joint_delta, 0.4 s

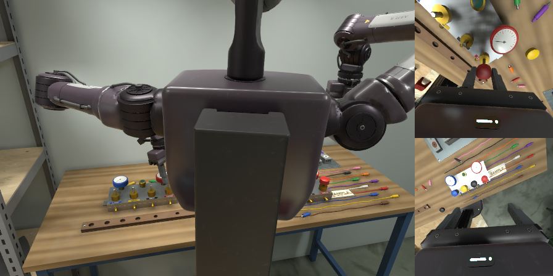R joints -12 133 25 117 -74 40 137, 405 -314 344, 0 0 -100, 0 -100 0, 110. L joints 97 73 -113 125 -70 3 25, 340 252 106, -9 -19 -98, 91 -42 0, 34. Torso joints 776. Base. Camera -507 -3 673, 90 12 -42, 14 -99 1

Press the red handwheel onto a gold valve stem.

L482498492483519487481489 B500500500
